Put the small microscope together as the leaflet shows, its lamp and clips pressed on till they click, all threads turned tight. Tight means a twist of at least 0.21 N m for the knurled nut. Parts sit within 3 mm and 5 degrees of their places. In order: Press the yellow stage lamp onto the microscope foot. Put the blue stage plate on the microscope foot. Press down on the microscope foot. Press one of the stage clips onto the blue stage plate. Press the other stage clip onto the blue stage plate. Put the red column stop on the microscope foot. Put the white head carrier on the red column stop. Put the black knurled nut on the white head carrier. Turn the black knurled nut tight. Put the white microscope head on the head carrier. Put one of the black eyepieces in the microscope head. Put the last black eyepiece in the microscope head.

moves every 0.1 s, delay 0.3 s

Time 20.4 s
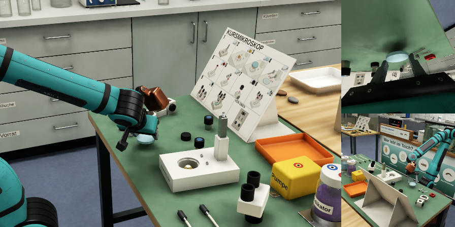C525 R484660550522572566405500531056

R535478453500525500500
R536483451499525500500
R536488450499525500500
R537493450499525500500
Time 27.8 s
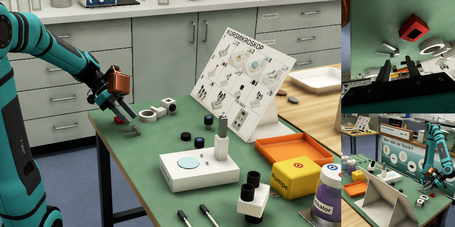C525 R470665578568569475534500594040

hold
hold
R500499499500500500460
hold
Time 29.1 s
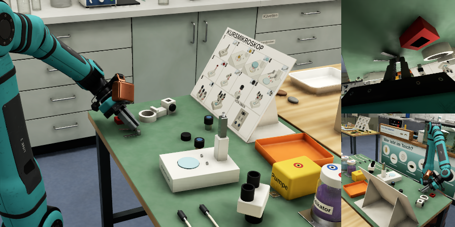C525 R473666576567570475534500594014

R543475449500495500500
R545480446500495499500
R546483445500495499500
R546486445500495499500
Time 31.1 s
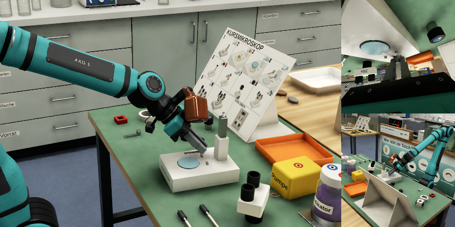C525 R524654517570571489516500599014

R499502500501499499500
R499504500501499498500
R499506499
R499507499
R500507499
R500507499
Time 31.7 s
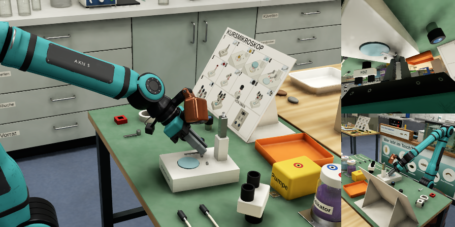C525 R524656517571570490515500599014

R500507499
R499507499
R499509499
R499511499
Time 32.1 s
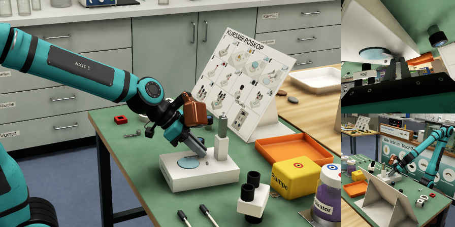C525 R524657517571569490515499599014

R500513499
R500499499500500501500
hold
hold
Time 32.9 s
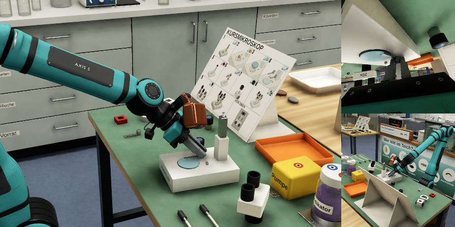C525 R524658517572569490514499599014

R500495499
hold
R500495499500500500500
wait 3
R499499499500500500500
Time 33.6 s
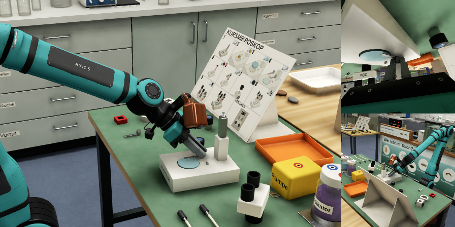C525 R524658517571569490514500599014

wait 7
R499499499500500500511
hold
hold
R493491501
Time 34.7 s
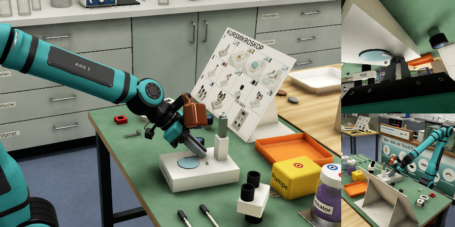C525 R524658517571570490514500599014

R482479504
R467472512500498500500
R454472524500494500500
R446479536500490500500
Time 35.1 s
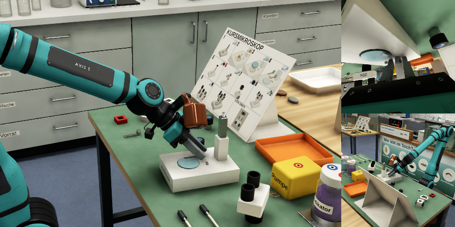C525 R524657517571570490514500599025

R443487545500488500516
R444495550500486500500
R446499553501486500500
R448503554501486501500
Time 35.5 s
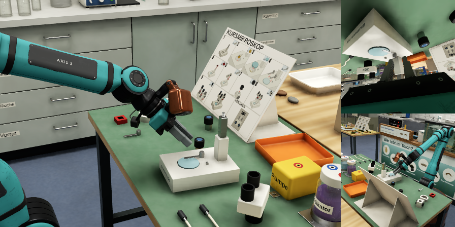C525 R510649525572569494508500600025

R449505555501486501500
R449508555500486501500
R450510556500486501500
R453512555500486501500
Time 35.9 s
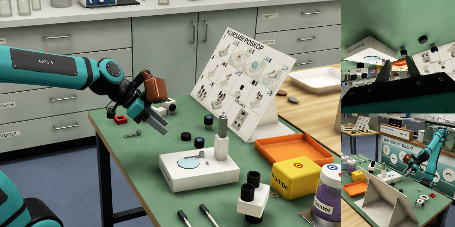C525 R493649541572569504494500600041

R457515554501488501500
R465518547501490501500
R478520534
R490518521
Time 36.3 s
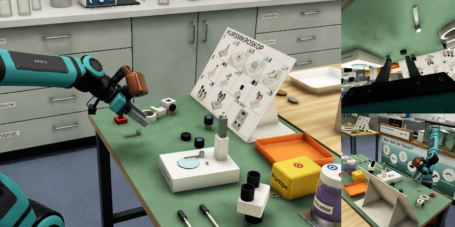C525 R478652558571569514480501598041

R497513510
hold
hold
hold
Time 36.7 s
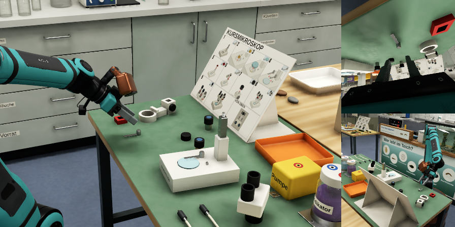C525 R471658568570569519474500596041

R500499500
hold
hold
hold
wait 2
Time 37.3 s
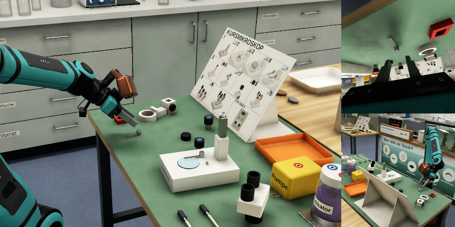C525 R471659569569569519473500596041

R504509502
R509519504
R512525505
R512524504
R508518502
R506513501
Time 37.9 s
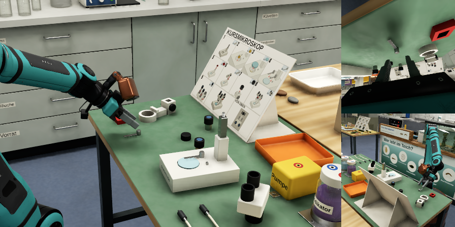C525 R474663570569570519473500596041

hold
hold
hold
R500500500500499500460
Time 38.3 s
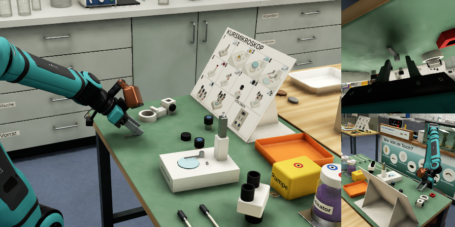C525 R476668571569570519473500596041

hold
hold
R499499499
hold
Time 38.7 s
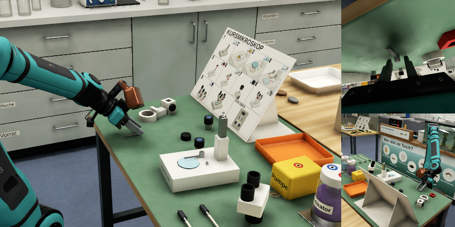C525 R476669571569570520473500596014

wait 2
R503486496500501500500
R508474490
R519465476500502500500
R529465463500502500500
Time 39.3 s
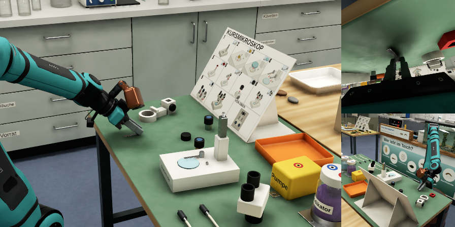C525 R476669571569570520472500596014

R536470453500503500500
R539475450500503499500
R540480449500504499500
R540484449499504499500
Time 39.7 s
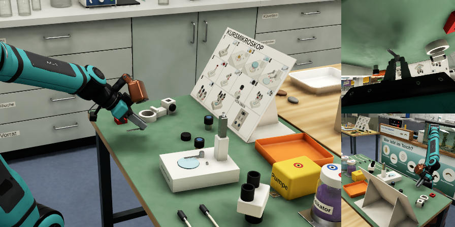C525 R482659563569570519474499597014

R540487449
R540489449499503499500
R541490448499504499500
R542491448
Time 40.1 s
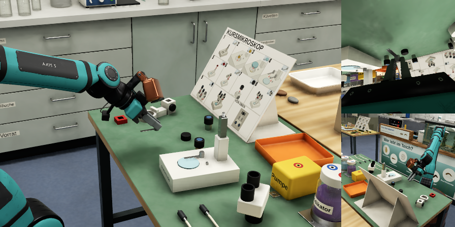C525 R495653548569570517477499597014

R542493447499504500500
R544495445499504500500
R545496443500504500500
R544499444500504500500
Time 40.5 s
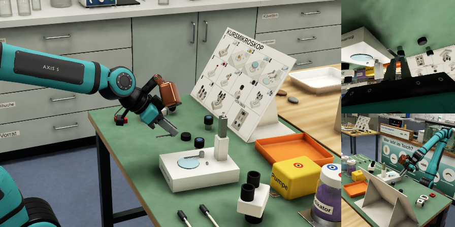C525 R507650532570570515480500598014

R540504449
R530509461
R519513475
R509511487
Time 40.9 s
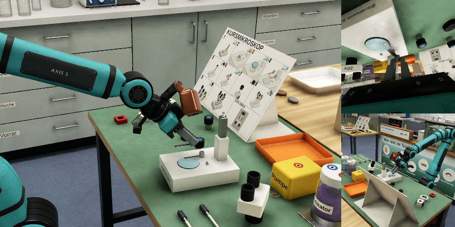C525 R521650516570571513483499599014

hold
hold
R499500499
hold
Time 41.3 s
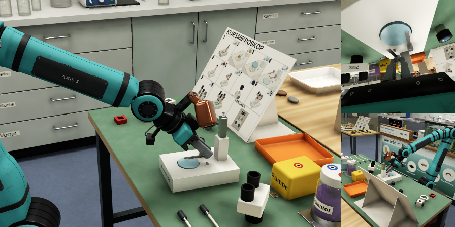C525 R527653508570570511484500599014

hold
hold
hold
R499499499
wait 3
R499501499500500499500
R499503500
R499505500
R500506500
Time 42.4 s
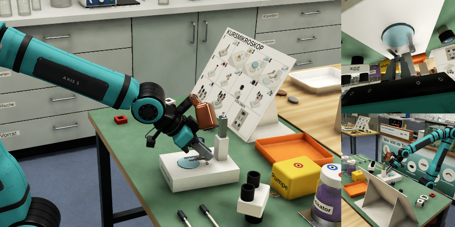C525 R527653507570570511484500599014

R500507499
R499507499
R499507499
R499507500
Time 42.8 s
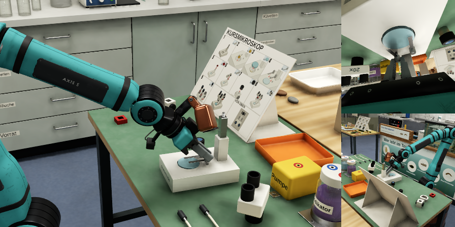C525 R527655507571570511484500599014

R499507499
R499507499
R499509499
R499512499
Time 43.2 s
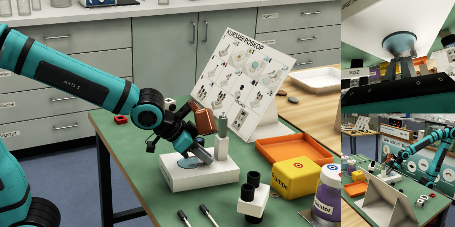C525 R527657507571569511484500599014

R499513500
R499499500500500501500
hold
hold
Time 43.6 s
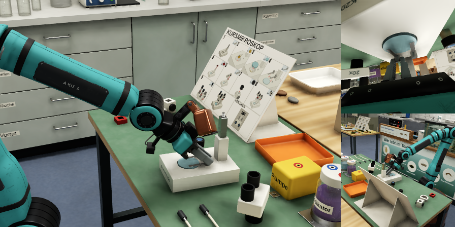C525 R527658507572569511484500599014

hold
hold
hold
R499496499
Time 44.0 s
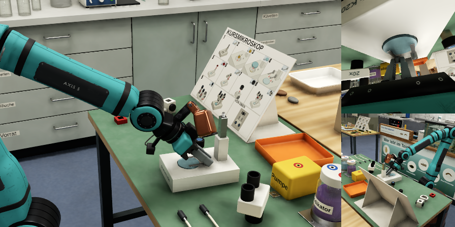C525 R527658507571569511485500599014

R499495499
hold
R499494500500500500500
hold
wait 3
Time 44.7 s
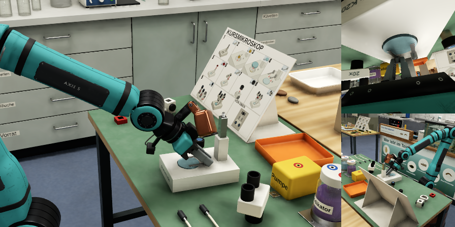C525 R527658507571570511485500599014

R499499499500500500500
hold
hold
hold
hold
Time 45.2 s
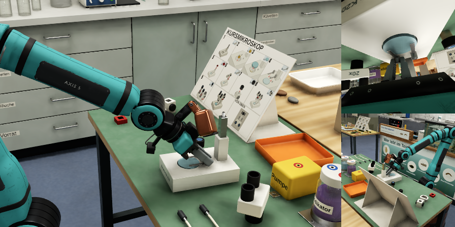C525 R528658507571570511484500599014

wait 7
R499499499500500500511
hold
hold
hold
R499498500
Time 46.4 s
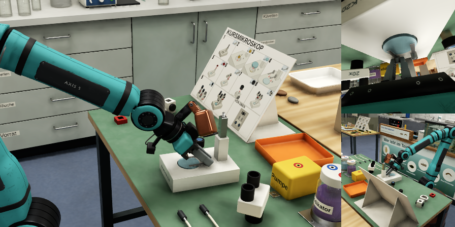C525 R528658507571570511484500599023

R491489499
R480479500
R467473508501499499500
R457474519500498499500
R452482532500496500500
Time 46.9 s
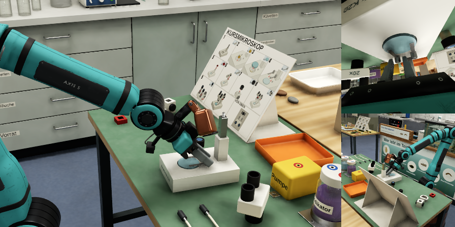C525 R526656507570570511484500599025

R450488541500495500500
R451493546500494500500
R453496549501494500538
R456499549501494500500
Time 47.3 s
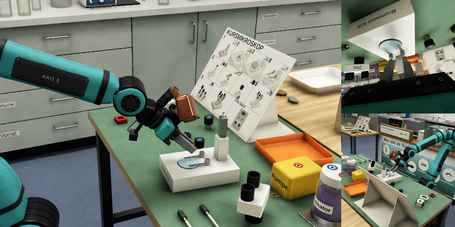C525 R512649515571570513481500598025

R459500548501494501500
R461501547501494500500
R462502547500493501500
R462503547500493501500
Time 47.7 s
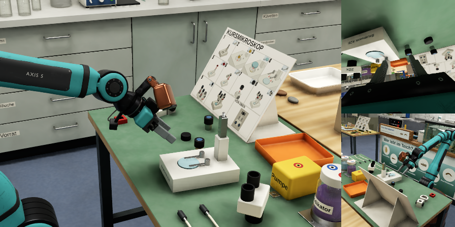C525 R498648530570569517476500597063

R463503547500494501500
R463504547501494500500
R463504549501494500500
R462505550501493501500
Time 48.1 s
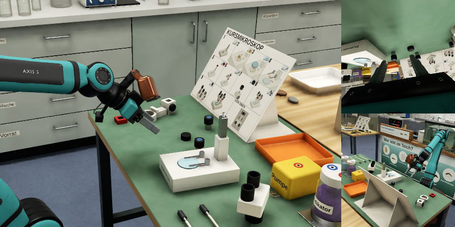C525 R486649545569570521470501595063

R461506552501493501500
R460507554500493501500
R458508556500493501500
R458509558500493501500
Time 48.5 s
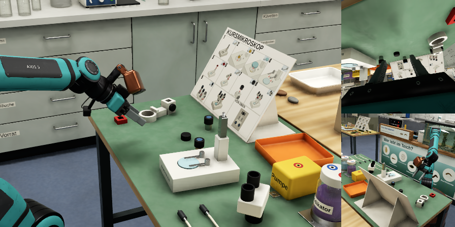C525 R474650560568569526464500593063

R458511559500493501500
R462513556
R468515549500496501500
R480517536
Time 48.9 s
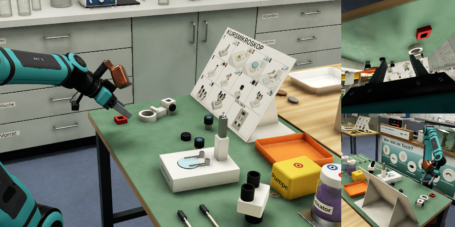C525 R462653577566569530458501591063

R490516523
R497511512
R499506505
hold
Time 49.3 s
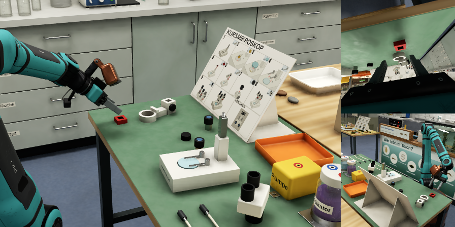C525 R454658590564570532455500589063

hold
hold
R504510502
R509519505
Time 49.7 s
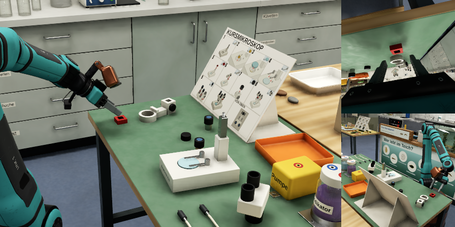C525 R454659591564570532455500589063

R511525506
R510523506
R508517504
R506512503
R503507501
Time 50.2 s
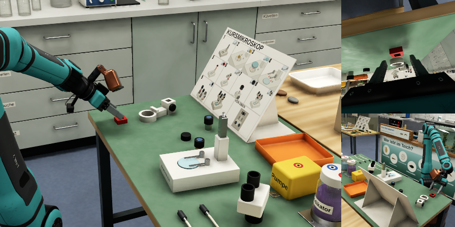C525 R457665593564570532455500589063

R501503500
hold
R500499499500500500460
R500499499500500500460
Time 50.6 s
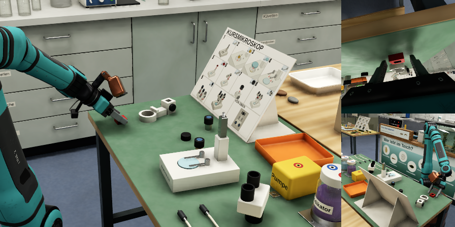C525 R459669594564570532455500589063

R499499499500500500460
R499499500501500499461
hold
hold
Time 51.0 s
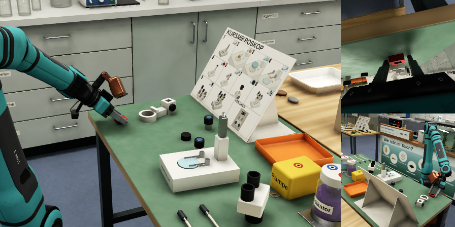C525 R459669594564570532455500589035

R500499499500500500500
hold
hold
hold
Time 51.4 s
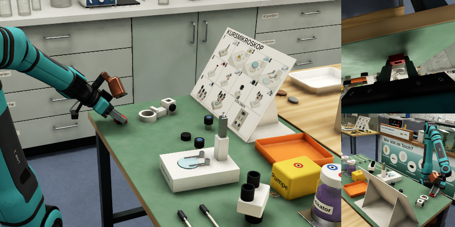C525 R459669594564569533455500589035

R504488495
R510476490
R520463479500501500500
R530457469500502500500
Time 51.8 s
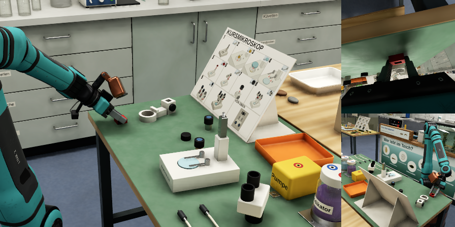C525 R459669594564569533455500589035

R538455461500503500500
R542456456500504500500
R544457454500504499500
R545458453500504499500
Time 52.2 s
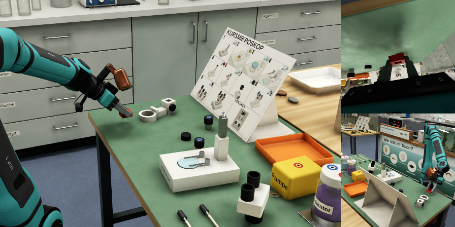C525 R467657586564570532456500590035

R547460452500504499500
R548462452500504499500
R548464452500504499500
R548466451499504499500
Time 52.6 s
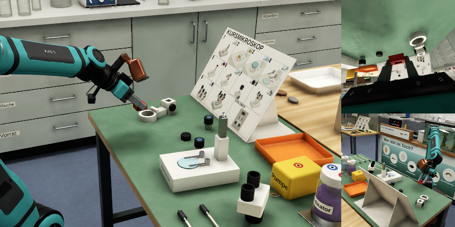C525 R481645572565570530459499591035

R549467450499504499500
R550468449499504499500
R551470449500504499500
R551471449500505499500
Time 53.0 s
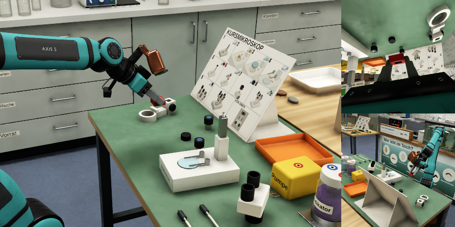C525 R496634557566570527462499593035

R552474448
R552475448499505499500
R553479447
R553482447499504499500
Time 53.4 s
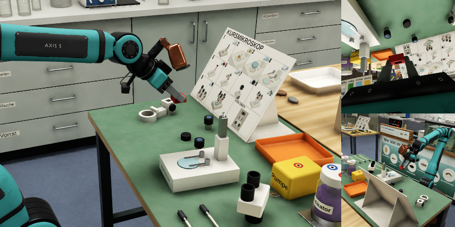C525 R511625541567570525466499594035

R551487449
R546493453500503500500
R534501465
R522507477
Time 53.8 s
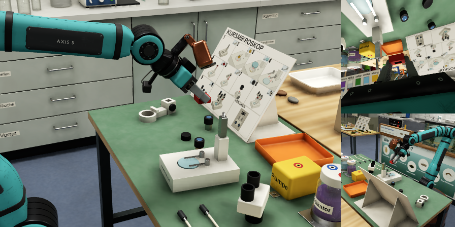C525 R528619525568570522469500595035

R510508488
hold
hold
R500500499
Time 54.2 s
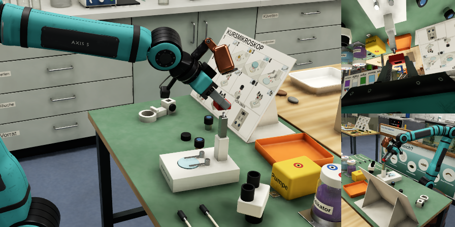C525 R537620516568570521471499596035

hold
hold
R499500500
R500502500
R500505500
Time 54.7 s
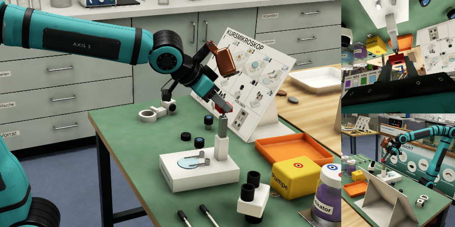C525 R537621516568570521471500596035

R500506500
R499507500
R499506499
R499506499
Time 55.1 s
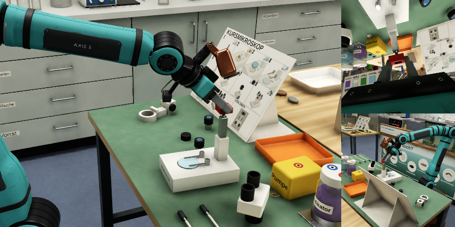C525 R537622516568570521471500596035

R500506499
R499506500
R499507500
R499507500
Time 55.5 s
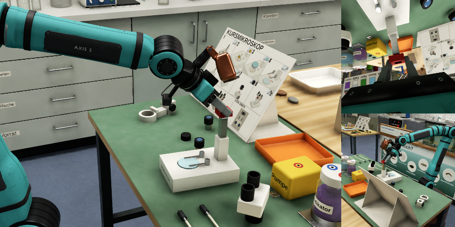C525 R537625516568570521471500596035

R499507499
R499507499
R499506499
R499506499
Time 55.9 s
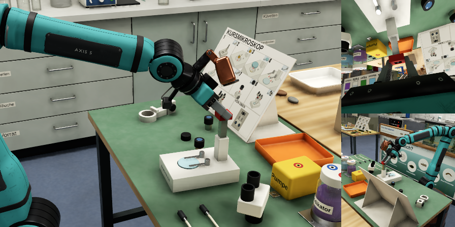C525 R537627516568570521471500596035

R499506500
R500506500
R499507500
R499507499
